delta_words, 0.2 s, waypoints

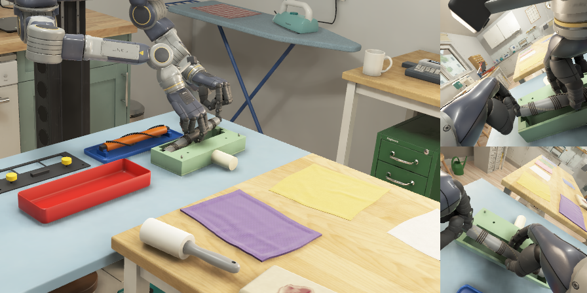R -27 709 1781, 4 98 20, 76 10 -64, 27, tips 14 25 124, 24 66 126, 6 67 125, -9 40 59, -21 40 54. L 46 674 1868, 32 88 -36, -74 47 49, 0, tips 21 -44 80, 19 -41 122, 6 -43 74, -10 -40 66, -23 -38 60. Base. Camera 768, 3 38 92, 100 -7 0

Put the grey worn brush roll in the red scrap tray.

R right 1 up 4 away 2 tipaway 1 close 14t505522494i499489497m500490497r499501498l500502497 L right 7 up 8 away 8 tipaway 0t500500501i500504499m500500501r500500500l500500500 B499500500
